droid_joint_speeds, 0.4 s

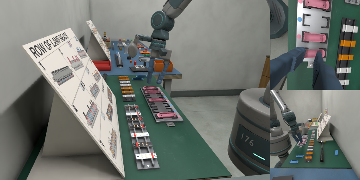R joints 51 26 114 19 37 52, 384 -360 45, 20 7 -98, 87 -47 14, 24. Torso joints 76. Base. Camera 783 357 310, -39 -85 -35, -91 40 2

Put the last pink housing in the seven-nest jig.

[-0.05, 0.16, -0.28, -0.21, 0.49, -1.83, 0.74, 0.000, 0.000, 0.000, 0.000]
